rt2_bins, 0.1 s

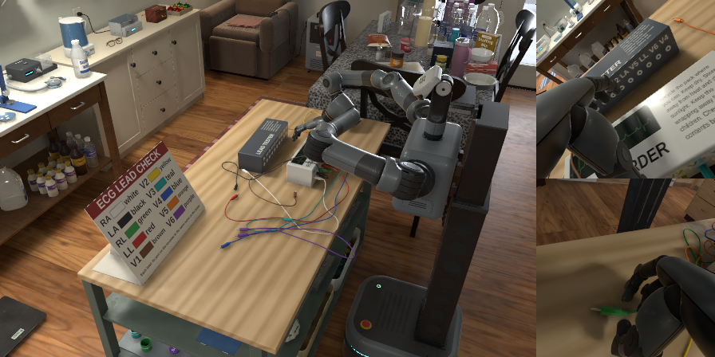R 462 -554 22, -18 -27 -95, -61 78 -10, 11, tips 17 27 108, 26 66 109, 6 44 75, -13 40 66. L 511 -161 118, -1 0 -100, -100 0 1, 96, tips 17 31 111, 31 -123 112, 6 -125 112, -20 -125 109. Base. Camera -13 1496 1129, 33 -75 -57, -92 -40 0

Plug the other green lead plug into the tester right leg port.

0 128 128 128 128 128 128 225 128 128 128 128 128 128 128 128 128 128 128 128 128 126 125 128 128 128 0 128 128 128 128 128 128 128 128 128 128 128 128 128 128 128
